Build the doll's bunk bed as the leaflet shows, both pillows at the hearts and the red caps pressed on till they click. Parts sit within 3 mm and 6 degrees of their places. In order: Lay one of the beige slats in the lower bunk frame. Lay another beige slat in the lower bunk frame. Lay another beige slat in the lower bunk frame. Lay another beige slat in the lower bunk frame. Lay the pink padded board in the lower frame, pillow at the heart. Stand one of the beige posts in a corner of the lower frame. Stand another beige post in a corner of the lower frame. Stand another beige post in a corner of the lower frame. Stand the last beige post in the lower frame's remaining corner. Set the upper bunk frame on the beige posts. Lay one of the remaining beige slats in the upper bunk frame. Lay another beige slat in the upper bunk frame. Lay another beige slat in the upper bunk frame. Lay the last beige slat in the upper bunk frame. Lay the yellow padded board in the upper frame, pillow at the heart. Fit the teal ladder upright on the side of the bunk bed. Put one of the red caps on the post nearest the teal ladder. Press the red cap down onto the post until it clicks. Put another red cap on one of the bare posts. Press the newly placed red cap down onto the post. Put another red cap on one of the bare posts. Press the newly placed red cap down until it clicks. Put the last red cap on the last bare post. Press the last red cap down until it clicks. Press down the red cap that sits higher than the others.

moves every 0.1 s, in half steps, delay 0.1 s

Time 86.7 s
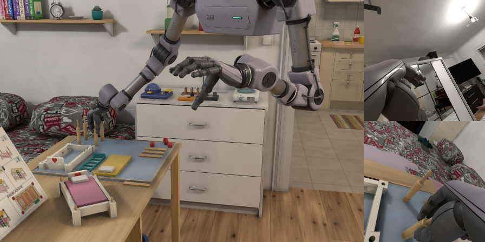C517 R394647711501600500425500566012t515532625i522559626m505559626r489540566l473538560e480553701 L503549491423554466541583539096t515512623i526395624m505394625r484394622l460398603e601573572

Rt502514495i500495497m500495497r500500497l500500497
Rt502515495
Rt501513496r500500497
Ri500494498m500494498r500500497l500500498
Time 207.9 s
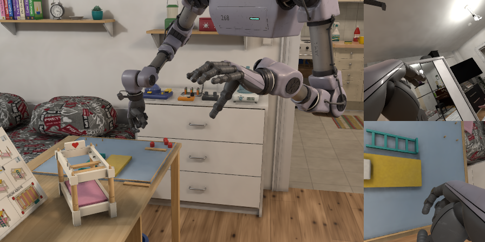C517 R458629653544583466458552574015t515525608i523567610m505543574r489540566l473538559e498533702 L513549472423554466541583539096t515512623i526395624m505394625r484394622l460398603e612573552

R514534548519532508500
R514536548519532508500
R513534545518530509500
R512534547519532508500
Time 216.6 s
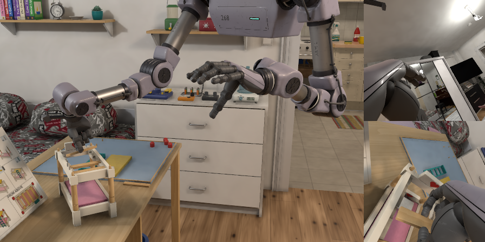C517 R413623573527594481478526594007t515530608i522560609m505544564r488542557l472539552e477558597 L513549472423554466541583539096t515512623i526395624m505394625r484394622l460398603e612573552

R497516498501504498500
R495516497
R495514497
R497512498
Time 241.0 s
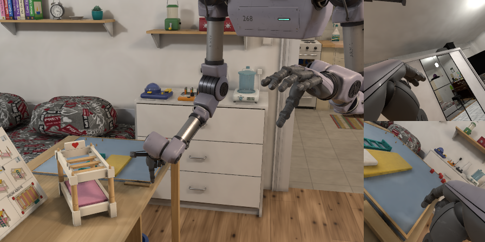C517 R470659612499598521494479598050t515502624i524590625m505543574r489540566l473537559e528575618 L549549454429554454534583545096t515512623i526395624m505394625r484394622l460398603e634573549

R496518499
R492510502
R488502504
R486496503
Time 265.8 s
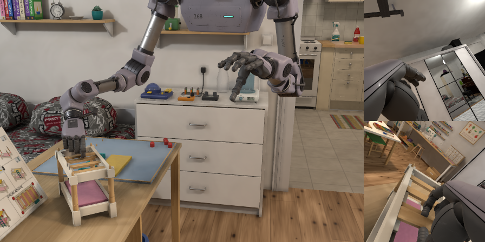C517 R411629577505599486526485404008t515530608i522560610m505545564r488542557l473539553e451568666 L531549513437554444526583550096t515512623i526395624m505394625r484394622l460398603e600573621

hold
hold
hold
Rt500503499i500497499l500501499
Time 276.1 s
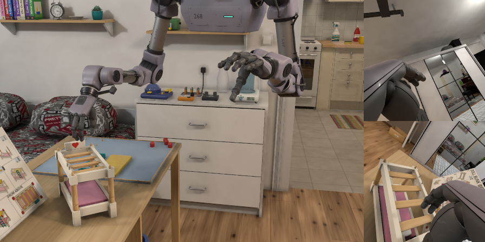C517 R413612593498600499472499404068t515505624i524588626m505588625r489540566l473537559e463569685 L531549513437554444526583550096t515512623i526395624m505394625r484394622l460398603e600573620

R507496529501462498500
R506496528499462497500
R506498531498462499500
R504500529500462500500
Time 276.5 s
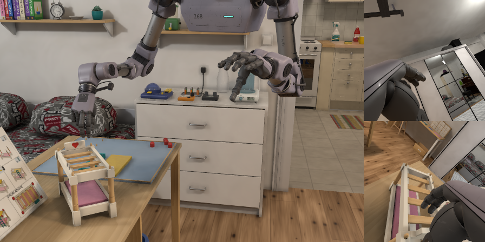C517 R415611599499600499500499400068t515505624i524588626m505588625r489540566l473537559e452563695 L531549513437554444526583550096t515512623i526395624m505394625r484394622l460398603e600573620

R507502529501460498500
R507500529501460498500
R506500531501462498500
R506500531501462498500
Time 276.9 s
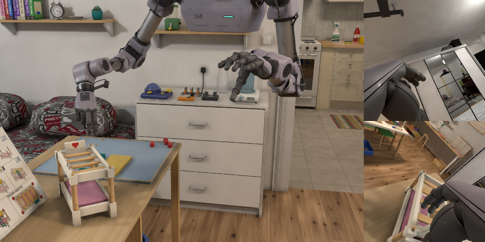C517 R416611606499600499531499405068t515505624i524588626m505588625r489540566l473537559e441553701 L531549513437554444526583550096t515512623i526395624m505394625r484394622l460398603e600573620

R507502529500462500500
R508506527500460500500
R507514529501462498500
R507522526501462498500
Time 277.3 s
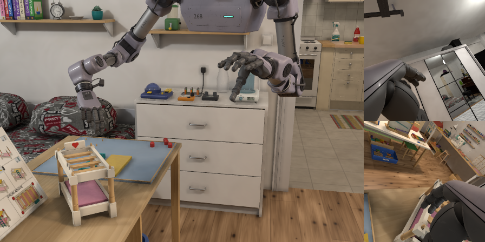C517 R418612612499600499556499417068t515505624i524588626m505588625r489540566l473537559e437549702 L531549513437554444526583550096t515512623i526395624m505394625r484394622l460398603e600573620

R506532528501462498500
R508544527500462500500
R508554527500464500500
R507566529502464501500
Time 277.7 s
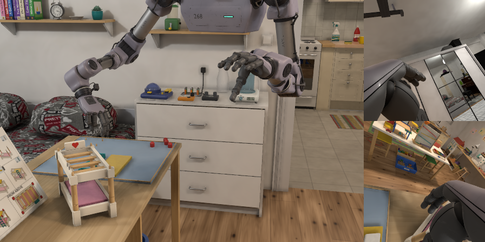C517 R419619618500600499576499435068t515505624i524588626m505588625r489540566l473537559e439553698 L531549513437554444526583550096t515512623i526395624m505394625r484394622l460398603e600573621

R507572526502464501500
R507580526503464499500
R507584526502464501500
R507584526502464501500
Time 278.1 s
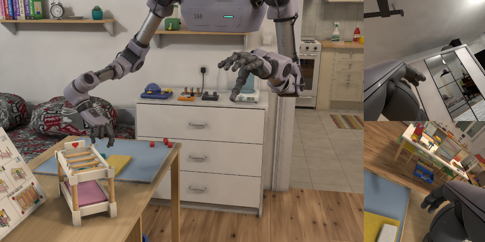C517 R420632623501600499589499454068t515505624i524588626m505588625r489540566l473537559e444560691 L531549513438554444526583550096t515512623i526395624m505394625r484394622l460398603e600573621

R506580523502466501500
R505568518502472501500
R504550515502480501500
R502526508502490501500
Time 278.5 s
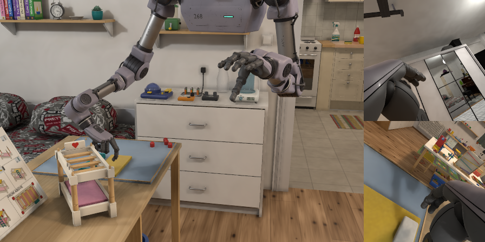C517 R422649627501600500597499476068t515505624i524588626m505588625r489540566l473537559e449566679 L531549513438554444526583550096t515512623i526395624m505394625r484394622l460398603e600573621

R499510504
hold
R500500500499500502500
hold
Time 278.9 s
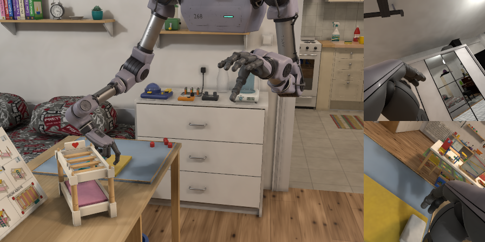C517 R422652629501600500598499480068t515505624i524588626m505588625r489540566l473537559e450567676 L531549513437554444526583550096t515512623i526395624m505394625r484394622l460398603e600573621

hold
R500516500
R500532500501498498500
R501538498
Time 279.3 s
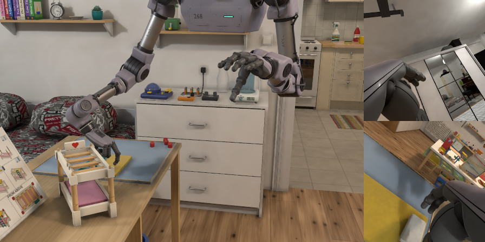C517 R422654629500600500598500480068t515505624i524588626m505588625r489540566l473537559e450567673 L531549513437554444526583550096t515512623i526395624m505394625r484394622l460398603e600573621

R498530499502500501500
R499516502
hold
R500500500
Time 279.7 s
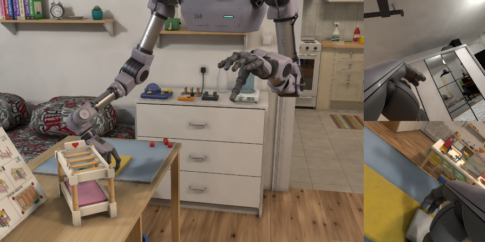C517 R422659629500600501598500481068t515505624i524588626m505588625r489540566l473537559e450568669 L531549513437554444526583550096t515512623i526395624m505394625r484394622l460398603e600573621

hold
Rt500502500i500499500m500498500
Rt500505500i500496500m500495500
Rt500505500
Rt500505500i500496500m500495500
Rt500504500i500496500m500495500
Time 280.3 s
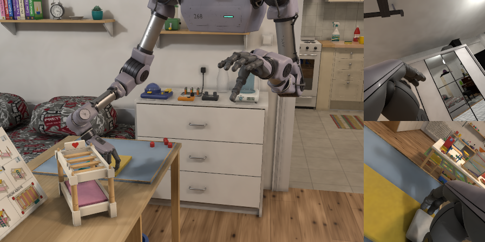C517 R422659629500600501598500480060t515510624i524585626m505584625r489540566l473537559e451568670 L531549513437554444526583550096t515512623i526395624m505394625r484394622l460398603e600573620

Rt500504500i500496500m500495500
Rt500504500i500495500m500495500
Rt500499500i500495500m500500499
Ri500499500m500501500
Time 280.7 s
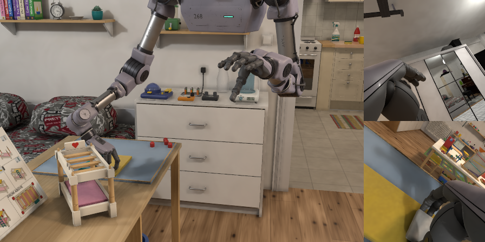C517 R422659629500600501598500480054t515512625i523580626m505580625r489540566l473537559e451568670 L531549513437554444526583550096t515512623i526395624m505394625r484394622l460398603e600573620

Rt501515498i500494499m500493498r500500499l500500499
Rt502531494i499487498m500485497r500500497l500500498
Rt503541488i499481496m500480494l500500497
Rr500500497
Rt504540488i498479496m500478494r500500497l500500498
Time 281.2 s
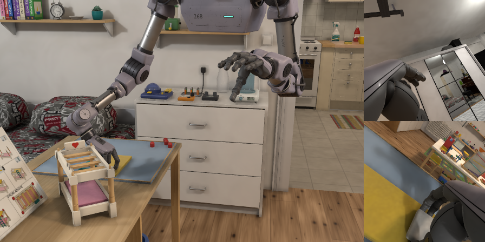C517 R422659629500600501598500480050t514514624i523579625m505579625r489540563l473537557e451568670 L531549513437554444526583550096t515512623i526395624m505394625r484394622l460398603e600573620

Rl500500498
Rr500500497l500500498
hold
R500498500t505540488r500501497l500501498
R500484500
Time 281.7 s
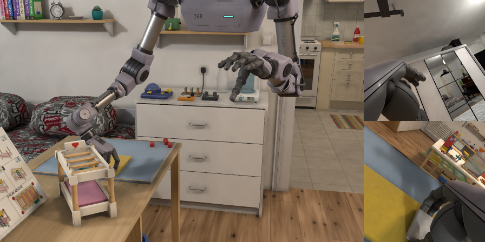C517 R422659629500600501598500480050t514514624i523579625m505579625r489540559l473537554e451568669 L531549513437554444526583550096t515512623i526395624m505394625r484394622l460398603e600573620

R498466499
R496442495500508500500r500501499l500501498
R495422489500518500500
R494404484500530500500
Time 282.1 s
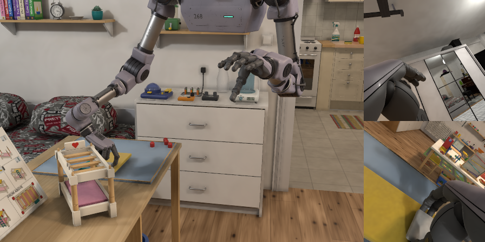C517 R421651628500600501597500477050t514514624i523579625m505579625r488541557l473539552e450566679 L531549513437554444526583550096t515512623i526395624m505394625r484394622l460398603e600573620

R493394478498536499500r500501499l500501499
R492390476499538497500
R491388474499540497500
R491398474499540497500
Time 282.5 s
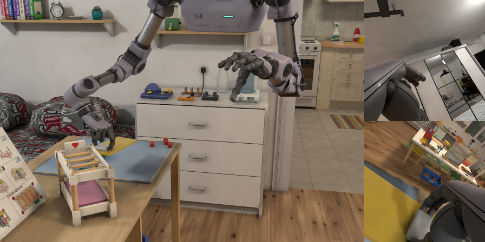C517 R420632624499600501590501457050t514514624i523579625m505579625r488542556l472540551e444560691 L531549513437554444526583550096t515512623i526395624m505394625r484394622l460398603e600573620

R491404474498540499500
R491418474498540499500
R491432474498540499500
R493446474499542497500
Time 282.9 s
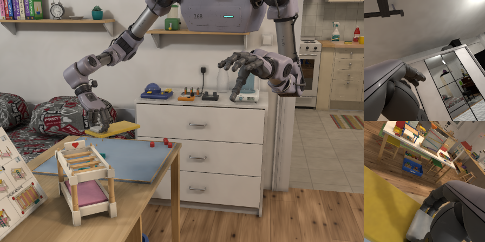C517 R418610618500600500572501431050t514514624i523579625m505579625r488542556l472540551e431543705 L531549513437554444526583550096t515512623i526395624m505394625r484394622l460398603e600573620

R492456473498540499500
R492468473498540499500
R491482474500540500500
R492492473500542500500
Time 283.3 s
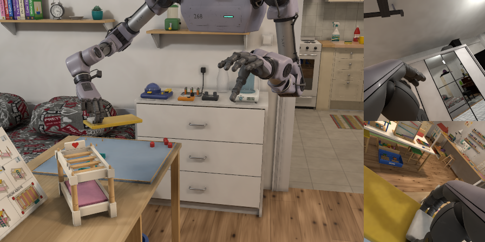C517 R417603614500600500552500415050t514514624i523579625m505579625r488542556l472540551e429538707 L531549513437554444526583550096t515512623i526395624m505394625r484394622l460398603e600573620

R492498473500540500500
R492500473500540500500
R491500474499540502500
R492500476499540502500
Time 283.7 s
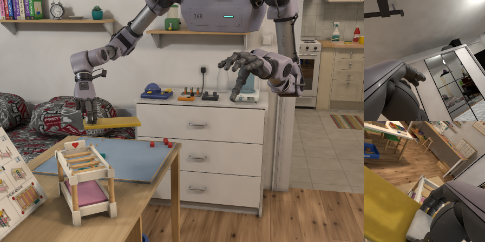C517 R415602608501600500525500403050t514514624i523579625m505579625r488542556l472540551e434544706 L531549513437554444526583550096t515512623i526395624m505394625r484394622l460398603e600573621

R492500476500540500500
R492500473500540500500
R492500473500540500500
R492500476500540500500
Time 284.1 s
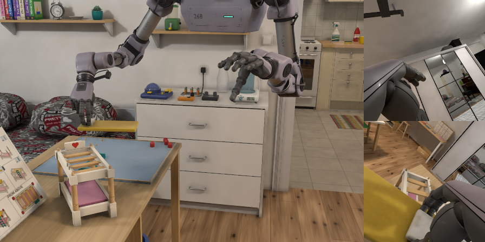C517 R413602602501600500493500400050t514514624i523579625m505579625r488542556l472540551e446557700 L531549513437554444526583550096t515512623i526395624m505394625r484394622l460398603e600573621

R492500476501540503500
R491500474501540503500
R492500473502540501500
R491500474500540500500
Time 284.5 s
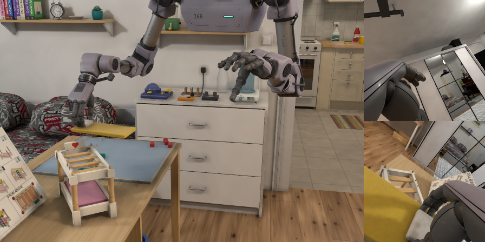C517 R412602597500600500469500405050t514514624i523579625m505579625r488542556l472540551e455564692 L531549513438554444526583550096t515512623i526395624m505394625r484394622l460398603e600573621

R491500474500540500500
R492500476502540501500
R493500474502540501500t506541488
R492500473502540501500
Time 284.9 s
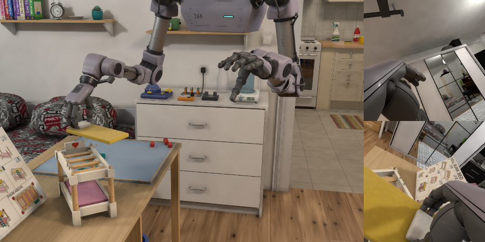C517 R410602592501600500443500418050t514514624i523579625m505579625r488542556l472540551e465571680 L531549513438554444526583550096t515512623i526395624m505394625r484394622l460398603e600573621

R492500473500540500500
R491500474500540500500
R491506474502538501500
R493526478502532501500
